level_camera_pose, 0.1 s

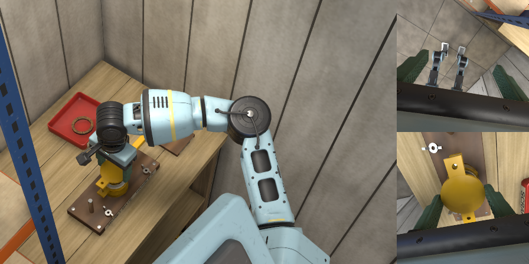R -108 1282 762, -1 100 0, -83 0 56, 71. L -127 1156 319, 0 100 0, 22 0 98, 110. Base. Camera 2231, 7 82 57, 100 -8 0
R473820440499600500417500556071 L468789330500600500522500598110 B500500500

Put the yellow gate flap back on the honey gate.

R473821440499600500417500556060
